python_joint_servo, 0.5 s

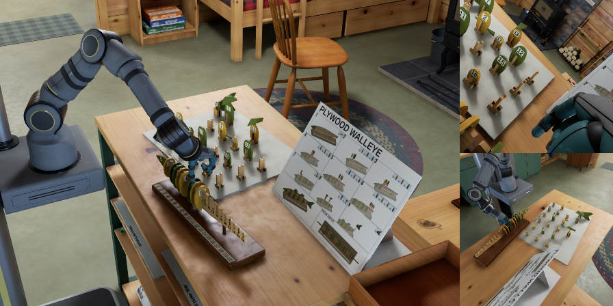R joints 21 37 -44 96 70 71 -105, 397 -295 136, -2 12 -99, 97 24 1, 30, tips 13 10 105, 13 68 105, 5 37 61. Torso joints 581. Base. Camera -118 -1549 1059, 36 76 -53, 90 -43 0
arm.servo_j([0.371, 0.649, -0.777, 1.684, 1.219, 1.235, -1.841])
arm.gripper.move(0.030)
arm.move_thumb(0.013, 0.010, 0.105)
arm.move_index(0.013, 0.068, 0.105)
arm.move_middle(0.005, 0.037, 0.061)
torso.move(0.581)
base.move(0.000, 0.000, 0.000)

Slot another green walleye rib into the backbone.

arm.servo_j([0.184, 0.604, -0.703, 1.672, 1.091, 1.318, -1.939])
arm.gripper.move(0.037)
arm.move_thumb(0.013, 0.005, 0.105)
arm.move_index(0.012, 0.074, 0.105)
arm.move_middle(0.005, 0.037, 0.062)
